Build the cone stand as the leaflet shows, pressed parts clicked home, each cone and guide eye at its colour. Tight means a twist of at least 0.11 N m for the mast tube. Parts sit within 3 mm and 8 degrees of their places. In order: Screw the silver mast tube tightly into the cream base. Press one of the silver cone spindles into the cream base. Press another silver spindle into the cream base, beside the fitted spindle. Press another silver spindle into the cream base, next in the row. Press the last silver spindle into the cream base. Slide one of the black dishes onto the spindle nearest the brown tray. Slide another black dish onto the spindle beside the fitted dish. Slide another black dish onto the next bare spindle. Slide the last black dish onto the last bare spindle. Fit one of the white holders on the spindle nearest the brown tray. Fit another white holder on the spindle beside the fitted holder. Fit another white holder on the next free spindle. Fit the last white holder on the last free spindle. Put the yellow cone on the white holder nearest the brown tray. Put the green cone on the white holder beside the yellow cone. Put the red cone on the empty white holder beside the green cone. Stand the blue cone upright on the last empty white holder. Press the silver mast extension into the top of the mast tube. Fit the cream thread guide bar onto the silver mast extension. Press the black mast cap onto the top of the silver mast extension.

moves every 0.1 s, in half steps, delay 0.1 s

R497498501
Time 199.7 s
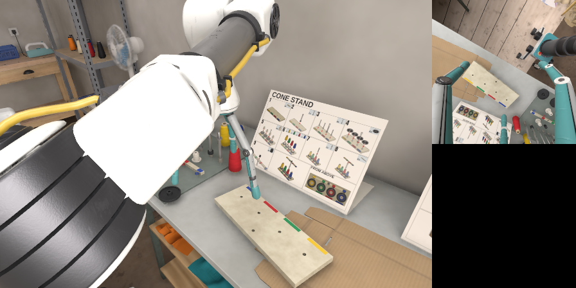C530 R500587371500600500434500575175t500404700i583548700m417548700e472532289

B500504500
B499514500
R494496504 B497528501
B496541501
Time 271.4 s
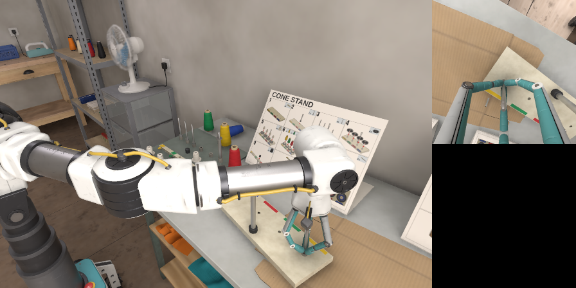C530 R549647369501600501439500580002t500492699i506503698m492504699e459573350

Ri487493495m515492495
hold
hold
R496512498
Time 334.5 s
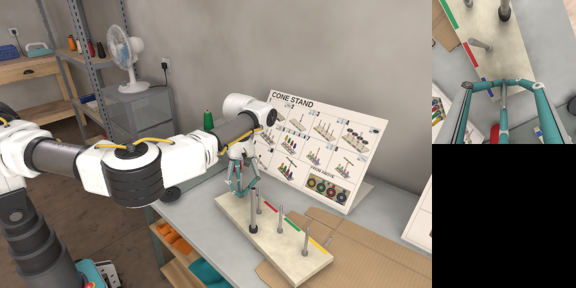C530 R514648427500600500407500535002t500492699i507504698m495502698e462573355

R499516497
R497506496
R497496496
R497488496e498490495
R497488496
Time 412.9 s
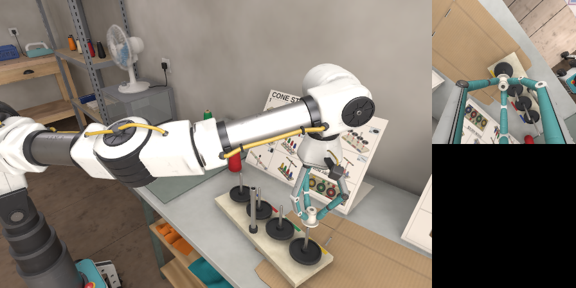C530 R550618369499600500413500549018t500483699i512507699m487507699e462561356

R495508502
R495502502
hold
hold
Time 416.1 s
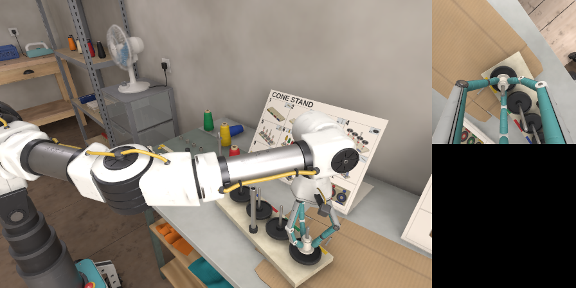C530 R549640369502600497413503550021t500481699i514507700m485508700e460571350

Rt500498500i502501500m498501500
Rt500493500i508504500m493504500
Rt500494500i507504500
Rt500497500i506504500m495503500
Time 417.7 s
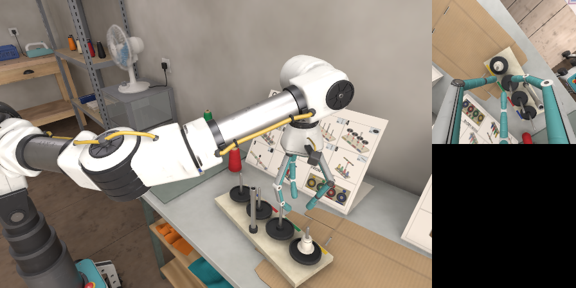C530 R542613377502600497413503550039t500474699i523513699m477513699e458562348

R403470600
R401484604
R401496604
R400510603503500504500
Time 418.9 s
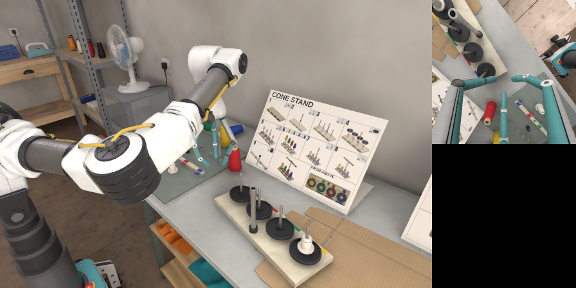C530 R494617429502600498413502550039t500474699i523513699m477513699e460565350

R403534600
R403534600
R403534600
R404534598
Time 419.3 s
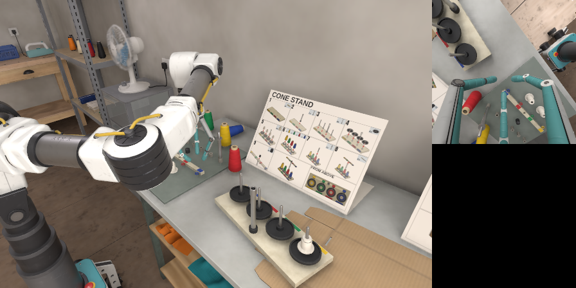C530 R478623446501600499413502550039t500474699i523513699m477513699e463566361

R404534598
R408532595502502501500
R416532588e513508584
R430534571
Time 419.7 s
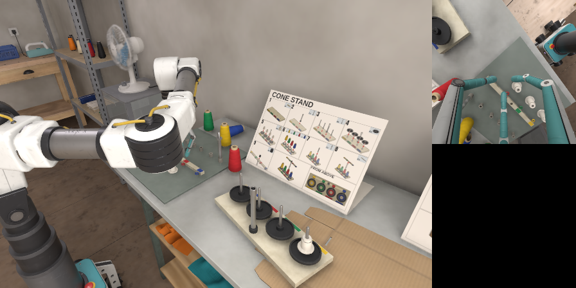C530 R462629463501600499413502550039t500474699i523513699m477513699e467568376

R452542550502500501500
R471544528
R486538511
R494528504
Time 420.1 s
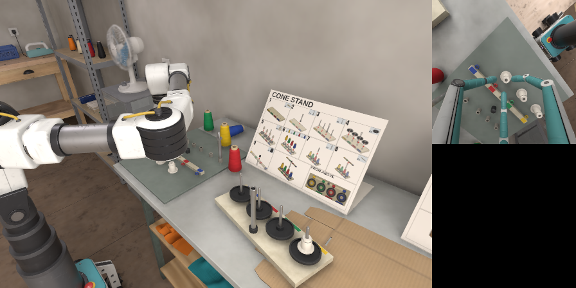C530 R452636473501600499414501550039t500474699i523513699m477513699e468570387

R496518500
R497510501
hold
hold
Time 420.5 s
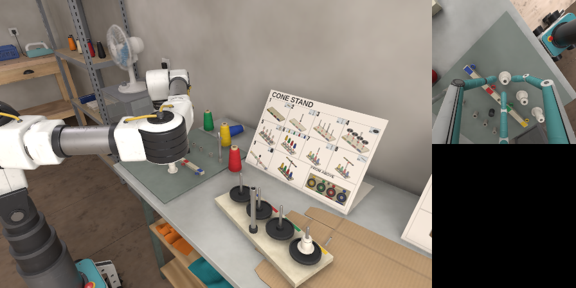C530 R452640474500600500414501550039t500474699i523513699m477513699e468572387

hold
R495508502
R492520503502498501500
R492532503
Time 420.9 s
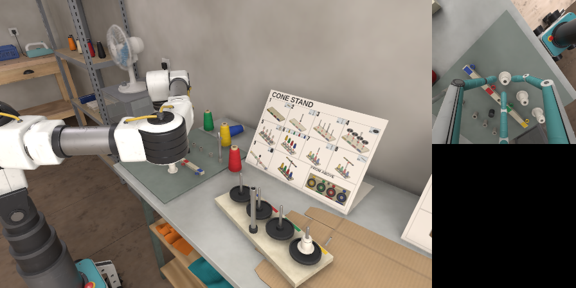C530 R452642474500600500414500550039t500474699i523513699m477513699e468572387

R495536502
R495536502
R496532500
R497520501
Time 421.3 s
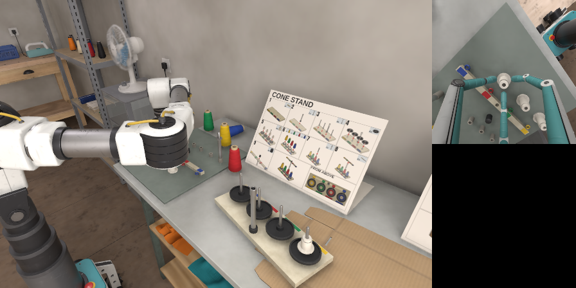C530 R451649474500600500413500550039t500474699i523513699m477513699e468576387

R497508501500500500500
hold
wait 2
Rt500502500i498499500m502500500
Rt500508500i494496500m507497500
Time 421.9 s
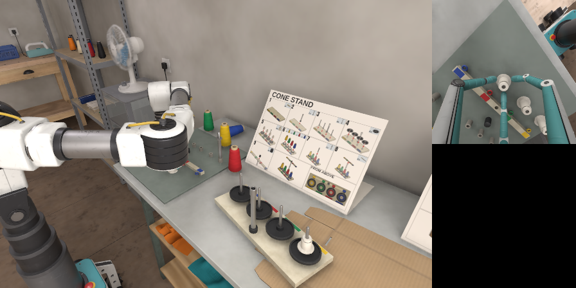C530 R451650474500600500413500550039t500474699i523513699m477513699e468576387

Rt500501500i499500500m501500500
Rt500505499i493496499m507496499
Rt500502500i499500500m501499500
Ri497498501m503498501
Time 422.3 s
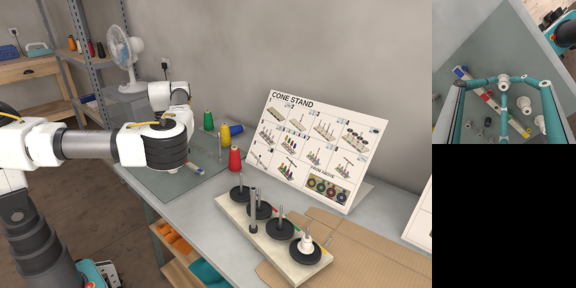C530 R451650474500600500413500550027t500480699i517510699m483510699e468576387

Rt500503501i497499501m503498501
Rt500503500i496498500
Rt500505499i494497498m506497498
Rt500509497i489494496m512493495
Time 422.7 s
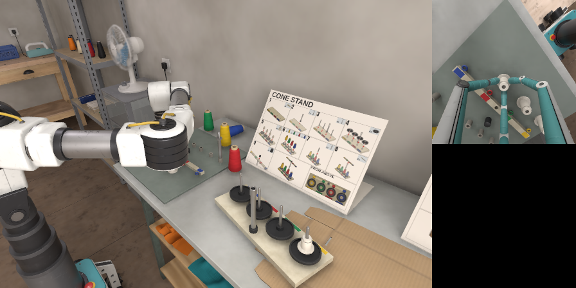C530 R451650474500600500413500550021t500483699i514509699m485509700e468576387

R498496499t500513496i485491494m516490493
R498482499t500510496i488493495m512492495
R499466497t500509497
R508450488i489493496
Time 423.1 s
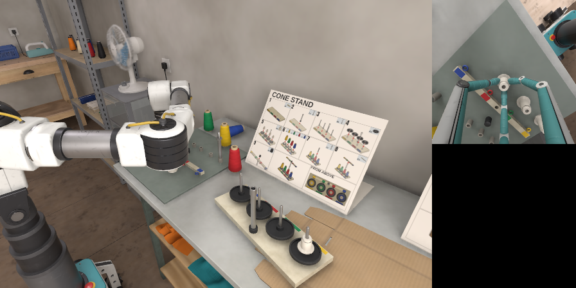C530 R451649474500600500413500550019t500484699i513509699m486508699e468576387

R522444477
R544446455
R562452436
R576454421e487478412
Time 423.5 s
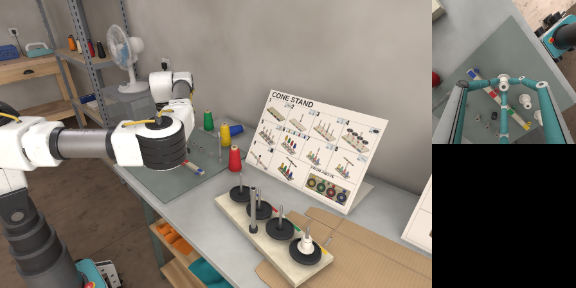C530 R456640469500600501413500549019t500484699i513508699m486508699e468573383

R584454414
R587452411498498499500
R588452409
R588450409i490492496
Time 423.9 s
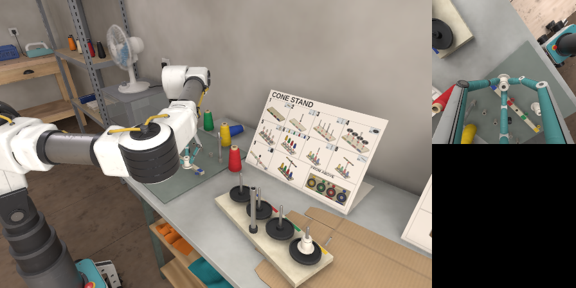C530 R471633455500600500413500549019t500484699i513508699m486508699e466569368

R588450409
R588450409
R588452409
R588450409
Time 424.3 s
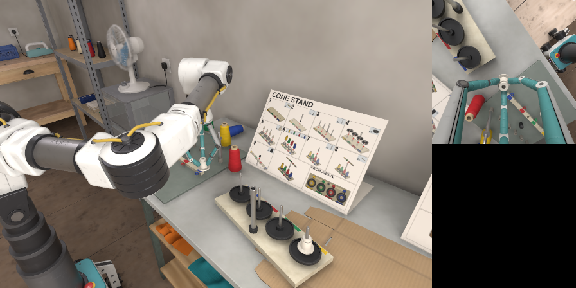C530 R489624437499600500413499549019t500484699i513508699m487508699e461567354

R588450409
R588450409498498499500
R588450409e490484480
R588450409m511491496
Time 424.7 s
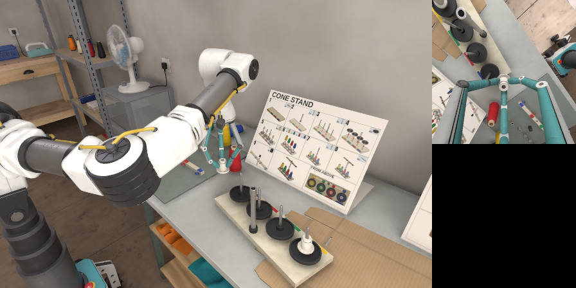C530 R503617423499600500412499548019t500484699i513508699m487508699e459566349

R585450410
R585452410
R588452409t500510497
R588454409497500496500t500511496i488491495m513491494
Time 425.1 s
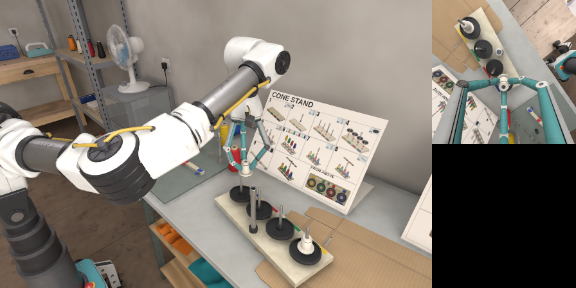C530 R520608406499600500412499548019t500483699i513508699m486508699e458563348

R584462414t500513496i486490495m515490494
R572484424t500514495i484489493m517489493
R559512437m516489493
R540540457
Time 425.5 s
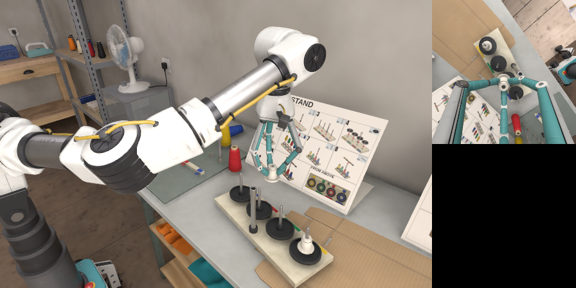C530 R533604393499600500412500548018t500484698i513508699m487508699e459560351

R524558474499498497500t500512497i488491495m513490495
R509562486t500509497i491492496m510492496
R501558494
R498546499t500510497
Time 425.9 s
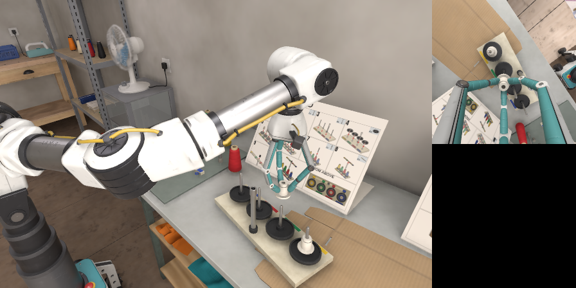C530 R538614388500600499412500547019t500483699i513508699m486508699e459563351

R497534501i490493496
R496522503
R495514502
hold
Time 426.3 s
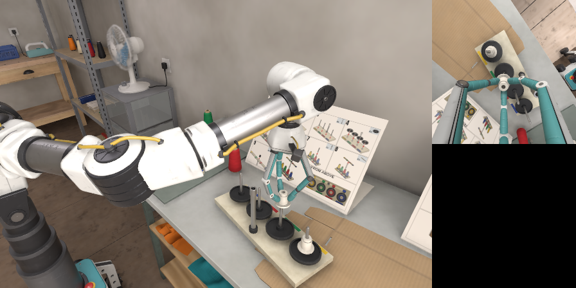C530 R538620388500600499412501547019t500483699i513508699m486507699e459565349

hold
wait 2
R495502502
R494506504
R494510504
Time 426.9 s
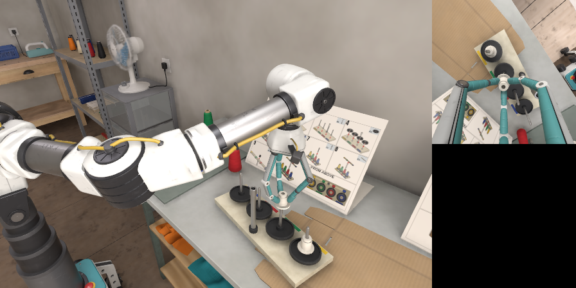C530 R538621388500600499412501547019t500483699i513508699m486507699e459566348

R495512502
R496512500
R496510500
hold
